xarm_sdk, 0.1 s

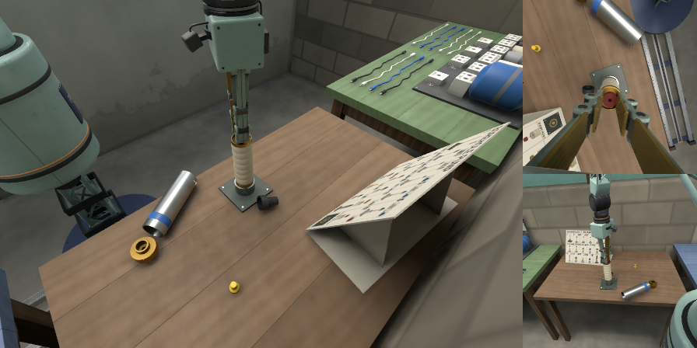R 406 -511 233, -1 0 -100, 45 90 0, 26. Camera 136 -888 584, 44 50 -74, 75 -67 0
arm.set_servo_cartesian([405.7, -510.6, 232.8, -179.8, -0.5, 153.5])
arm.set_gripper_position(125)

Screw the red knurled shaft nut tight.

arm.set_servo_cartesian([405.4, -510.7, 232.8, -180.0, 0.1, 139.8])
arm.set_gripper_position(189)
